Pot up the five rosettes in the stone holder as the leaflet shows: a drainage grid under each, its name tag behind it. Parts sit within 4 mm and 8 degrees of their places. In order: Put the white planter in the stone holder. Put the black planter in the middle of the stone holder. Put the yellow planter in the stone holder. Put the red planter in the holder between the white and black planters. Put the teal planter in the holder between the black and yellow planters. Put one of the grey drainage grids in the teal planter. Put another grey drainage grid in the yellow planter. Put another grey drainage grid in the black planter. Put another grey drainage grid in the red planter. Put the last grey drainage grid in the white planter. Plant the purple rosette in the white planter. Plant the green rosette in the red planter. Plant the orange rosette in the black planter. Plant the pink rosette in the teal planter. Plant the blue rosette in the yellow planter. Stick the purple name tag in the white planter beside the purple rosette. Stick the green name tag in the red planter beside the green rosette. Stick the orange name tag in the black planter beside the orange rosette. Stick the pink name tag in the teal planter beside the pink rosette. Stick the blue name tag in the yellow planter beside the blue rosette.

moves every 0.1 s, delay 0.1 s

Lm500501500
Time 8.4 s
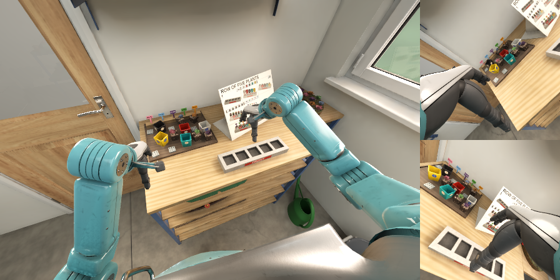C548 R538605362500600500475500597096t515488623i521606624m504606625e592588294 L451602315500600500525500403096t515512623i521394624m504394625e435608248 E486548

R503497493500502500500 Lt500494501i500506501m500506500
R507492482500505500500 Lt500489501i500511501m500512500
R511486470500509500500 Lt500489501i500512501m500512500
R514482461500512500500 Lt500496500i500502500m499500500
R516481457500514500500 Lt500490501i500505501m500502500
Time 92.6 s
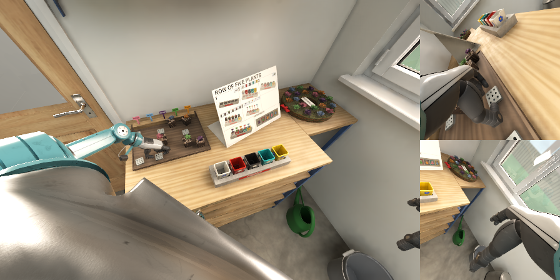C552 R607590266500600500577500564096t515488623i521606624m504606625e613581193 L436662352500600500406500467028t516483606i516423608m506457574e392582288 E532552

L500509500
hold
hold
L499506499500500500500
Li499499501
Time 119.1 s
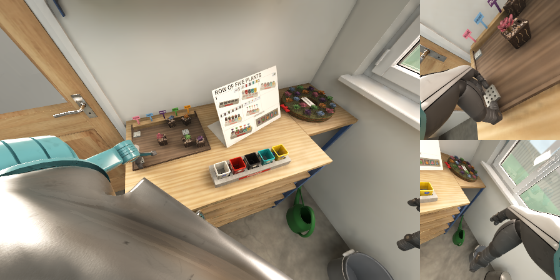C552 R607590266500600500577500564096t515488623i521606624m504606625e613581193 L414662345495599489548493413021t517478607i517428607m506456574e391585272 E532552

Lt500502500i501505500
Li500501500
Lt499499499i500502499m500500498
Lt500498499m500500497
Lt500496499i500503499m500500497
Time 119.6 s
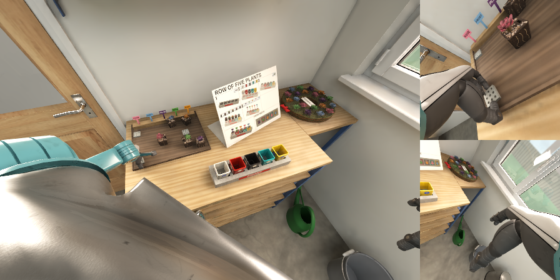C552 R607590266500600500577500564096t515488623i521606624m504606625e613581193 L414662345495599489548493413020t517479606i517432607m506456573e391585272 E532552

Lm500500497
Lm500500497
Li500504499m500500497
L500498500m500500497
L500493500e496494502
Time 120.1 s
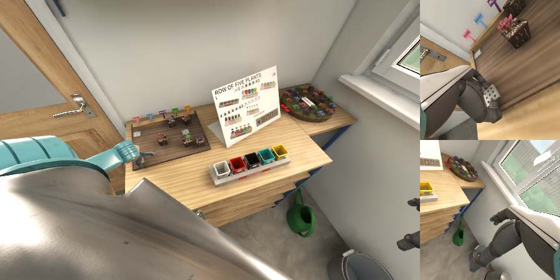C552 R607590266500600500577500564096t515488623i521606624m504606625e613581194 L414662345495599489548493413019t517477606i517431608m506456568e391585271 E532552

L500488501i501505499m500500497
L500484501
L501475500
L504464500500501500500
L516462499e493489507
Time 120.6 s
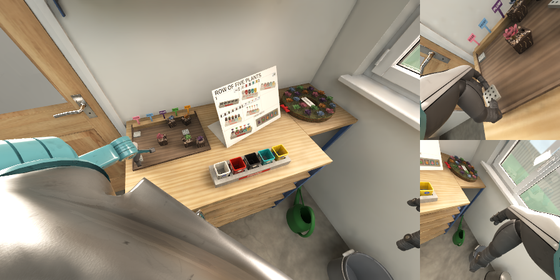C552 R607591266500600500577500564096t515488623i521606624m504606625e613581193 L415653345495599489548493413019t517477606i517431608m506456565e387580272 E532552

L532467499500501500500e501498515
L545479499500502500500e510510521
L552491498
L554498498499502500500
L555499498499502500500
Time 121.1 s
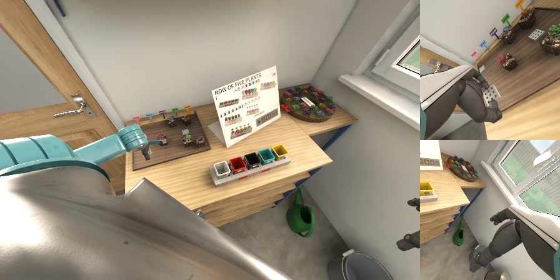C552 R607590266500600500577500564096t515488623i521606624m504606625e613581193 L435641344494599490546493411019t517477607i517431608m506456565e394586282 E532552

L555500498500502500500
L555500498500503499500
L555500498500503499500
L555500498500502499500
L554501498500502500500
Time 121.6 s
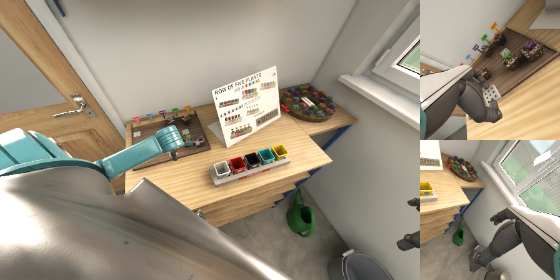C552 R607590266500600500577500564096t515488623i521606624m504606625e613581194 L465641343494599490542493409019t517477607i517431608m506456565e416601291 E532552

L554500498500503500500e547513514
L555500497500503499500e547510514
L555500497500502499500e548508511
L554500498500502499500
L554500498500503499500
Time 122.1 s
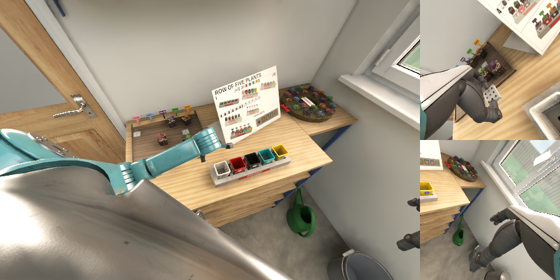C552 R607590266500600500577500564096t515488623i521606624m504606625e613581194 L494641342494599490538493408019t517477607i517431608m506456565e442606297 E532552

L554500498
L555500498500502500500
L555500498500502500500
L554500497500502499500
L554500497500502499500e546484502
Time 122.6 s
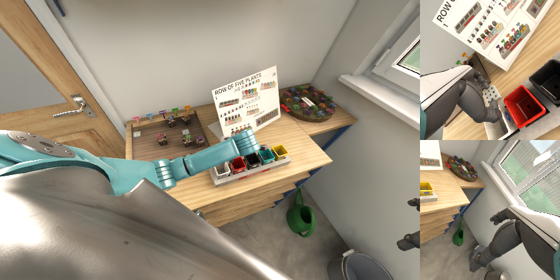C552 R607590266500600500577500564096t515488623i521606624m504606625e613581194 L523641341493599490534493406019t517477607i517431608m506456565e469603299 E532552

L553500497500502499500e545478507
L544502498e536477509
L530504499e524482508
L516504500e513489506
L507503500e505494505
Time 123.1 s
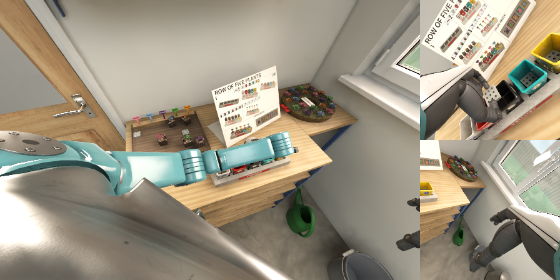C552 R607591266500600500577500564096t515488623i521606624m504606625e613581193 L545642339493599490533493406019t517477607i517431608m506456565e486593302 E532552

L503501500
hold
hold
hold
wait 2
L499504500500500498500
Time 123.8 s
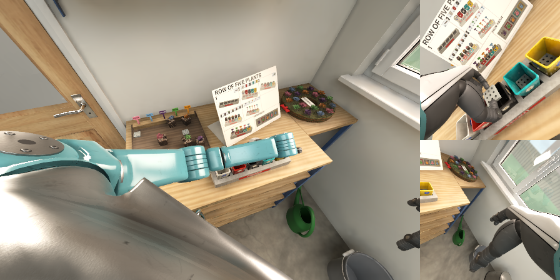C552 R607590266500600500577500564096t515488623i521606624m504606625e613581193 L547642340494599490532492406019t517477607i517431608m506456565e486592303 E532552

L498508499499500496500e492503503
L499509499e492501505
L500506500500500498500e496500504
L500503501500500499500
L500501500
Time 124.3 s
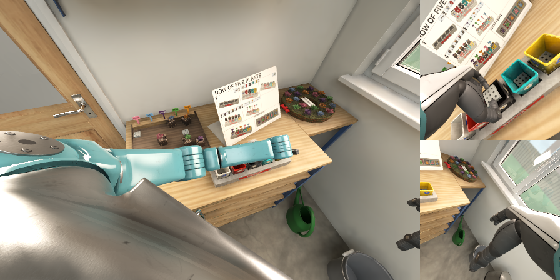C552 R607590266500600500577500564096t515488623i521606624m504606625e613581193 L546646339498599489532491406019t517477607i517431608m506456565e484593304 E532552

hold
hold
Lt500499500i500503499
Lt500499500i500500501
Lt500501500i500499500
Lt500502500i500498500
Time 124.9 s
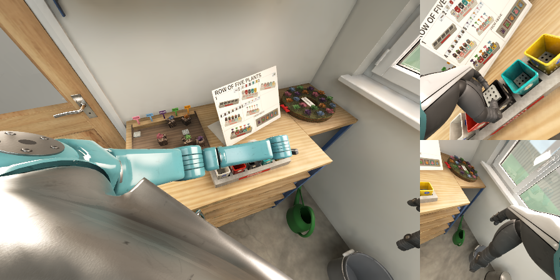C552 R607590266500600500577500564096t515488623i521606624m504606625e613581193 L546646339498599489532490406019t517477607i517431608m506456565e484593304 E532552

Lt500503500i500497500
Lt499503499i499496500
Li499495500
Li499495501
Lt500501500
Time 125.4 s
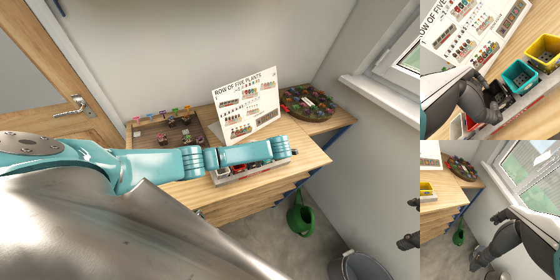C552 R607590266500600500577500564096t515488623i521606624m504606625e613581193 L546646339498599489532490406024t516481606i517427607m506456565e484593304 E532552

Li500496501
L500495500
L500485500
L495475499m500500502
L487470496i500502499m500501505
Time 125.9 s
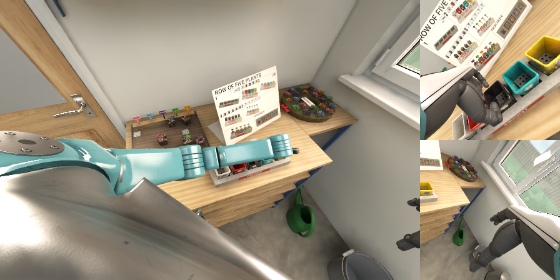C552 R607590266500600500577500564096t515488623i521606624m504606625e613581193 L546641339498599489532490406027t516481606i517423608m506456565e483593305 E532552

L483475494m500500506
L484486495m500500506
L486494495m500500504
L488496495m500500503e488501506
L496493495501502498500e486481531
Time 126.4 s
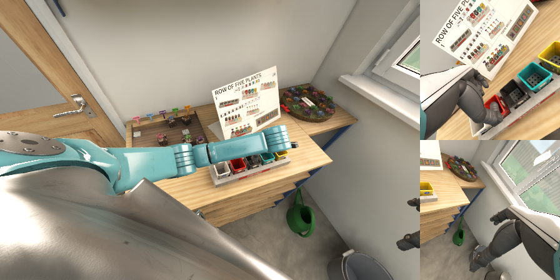C552 R607590266500600500577500564096t515488623i521606624m504606625e613581193 L538632336498599489532490406026t516481606i517425607m506457573e475595308 E532552

L489496496500501500500e483459553
L479500497499499502500e482462544
L478500497498498502500e484482521
L488499496
L495500497
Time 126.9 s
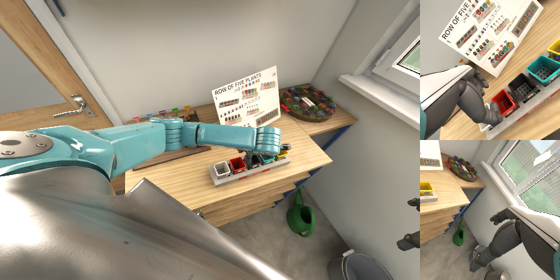C552 R607590266500600500577500564096t515488623i521606624m504606625e613581193 L531631334498599490532491406026t516481606i517425607m506457574e467583324 E532552

L498500500
hold
hold
hold
L490500510500505500500t500502500i500498500
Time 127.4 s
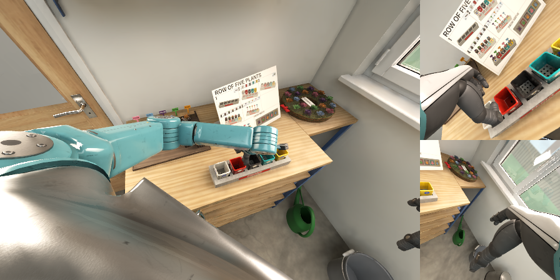C552 R607590266500600500577500564096t515488623i521606624m504606625e613581193 L530631334498599489532490406026t516481606i517425607m506457574e467583324 E532552

L478500520501511501500
L470501527501515502500
L468501529501517502500
L469500529501519502500e456483512
L470500528501519502500e458481509
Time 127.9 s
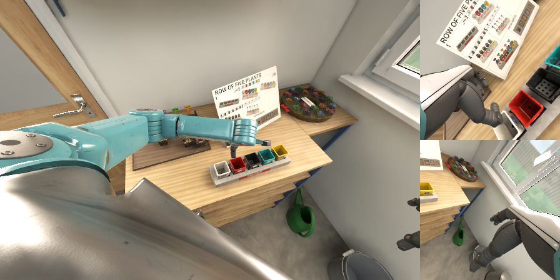C552 R607590266500600500577500564096t515488623i521606624m504606625e613581193 L517631346493599491509492401029t516483607i517423607m506457574e447577330 E532552

L471500527501519502500e460482505
L472501525501519501500e461483502
L473501525501518501500
L473501525501518501500
L473500524502518501500
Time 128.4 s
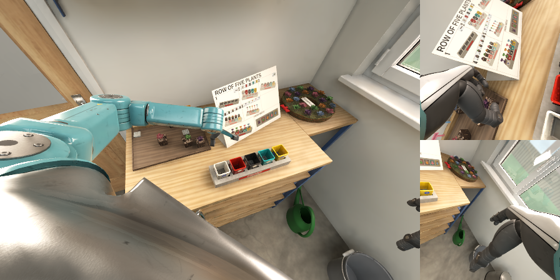C552 R607591266500600500577500564096t515488623i521606624m504606625e613581193 L502632360487599497474494404029t516483607i517423607m506457574e427568331 E532552

L473500523502519501500
L473501523502519501500
L473501525502518501500
L473501524502518501500
L473500524502519501500
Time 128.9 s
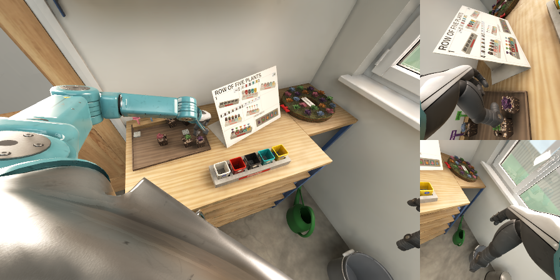C552 R607591266500600500577500564096t515488623i521606624m504606625e613581193 L487632373485599505443496418029t516483607i517423607m506457574e413560328 E532552

L472500525502519500500
L471501526502519500500
L470504526502519500500
L471508526502518500500
L476517521502517500500
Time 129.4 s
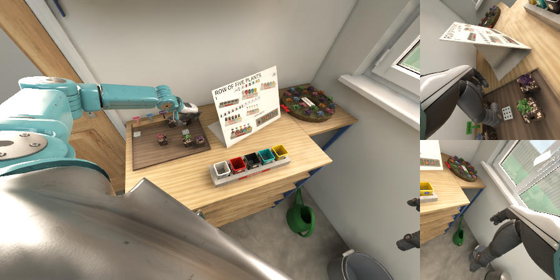C552 R607590266500600500577500564096t515488623i521606624m504606625e613581193 L472633387488598513418498442029t516483607i517423607m506457574e407555326 E532552

L482525516502516500500
L489529510502513500500
L495528505502509499500
L499522500501506500500
L500512499
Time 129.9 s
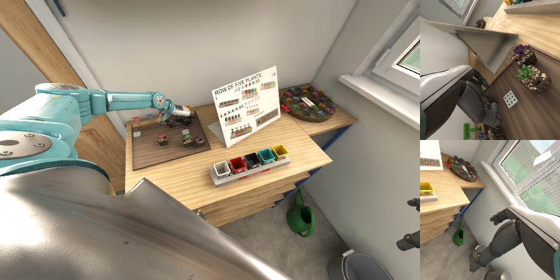C552 R607591266500600500577500564096t515488623i521606624m504606625e613581193 L465646393493598518408500462029t516483607i517423607m506457574e412563326 E532552

L501504500
L500501500e501498502
Le500497501
hold
hold
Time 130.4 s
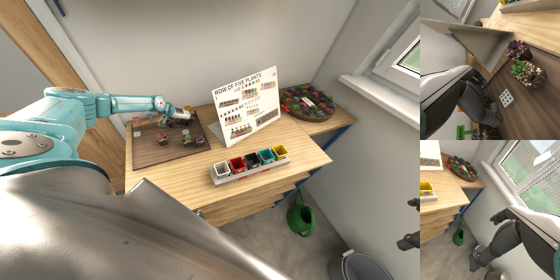C552 R607590266500600500577500564096t515488623i521606624m504606625e613581193 L465648393492598519407500463029t516483607i517423607m506457574e413563327 E532552

hold
L501513500
L501526500501501500500
L501532500
L500530500
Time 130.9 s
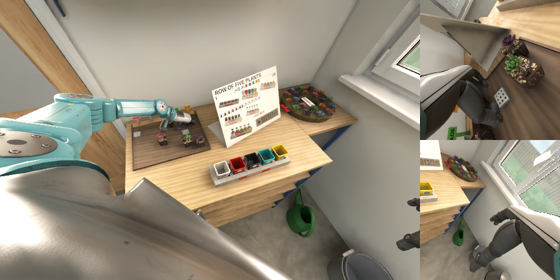C552 R607590266500600500577500564096t515488623i521606624m504606625e613581193 L465657393493598519407500464029t516483607i517423607m506457574e417569326 E532552

L500522499
L500514500
L500507500
hold
Li499499501
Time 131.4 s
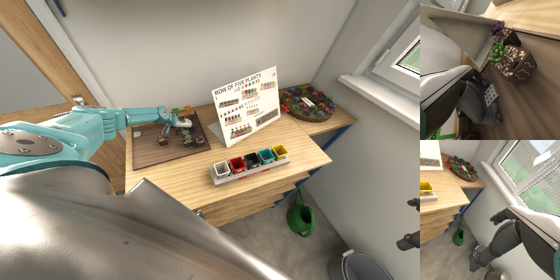C551 R607591266500600500577500564096t515488623i521606624m504606625e613581194 L466663394493598520407501464028t516483606i517424607m506457574e421575325 E532552

hold
Lt500501500
Lt500498500i500501501
Lt501495500i501504501
hold
Lt501496500i501504501
L498503499i500504501
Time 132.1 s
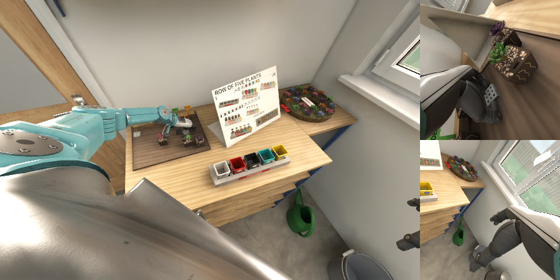C552 R607591266500600500577500564096t515488623i521606624m504606625e613581194 L466663394493598520407501464022t517478606i517426607m506457574e421575325 E532552

Li500504501
Lt499504500i500504501
Li500504501
Li500504501
Lt500501500i500504501
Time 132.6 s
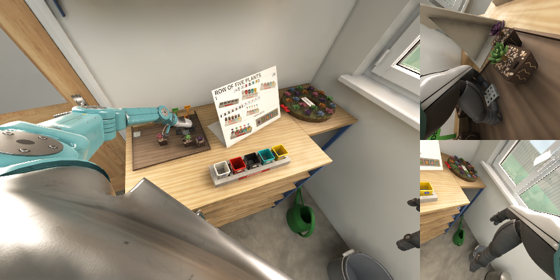C552 R607591266500600500577500564096t515488623i521606624m504606625e613581194 L466663394493598520407501464023t516481606i517431607m506457574e421575325 E532552

Li500504501
Li500504501
Li500500501
Lt500497500i500501500m500500499
Lt500496499i500502499m500500497
hold
Lt501497499i501504499m500500497
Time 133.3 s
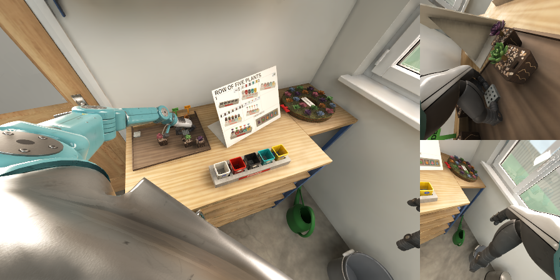C552 R607590266500600500577500564096t515488623i521606624m504606625e613581194 L466663394493598520407501464020t516479606i517433607m506456572e421575325 E532552

Lm500500497
Lt500498500m500500497
hold
L499499499i500504500m500500497
L499494499
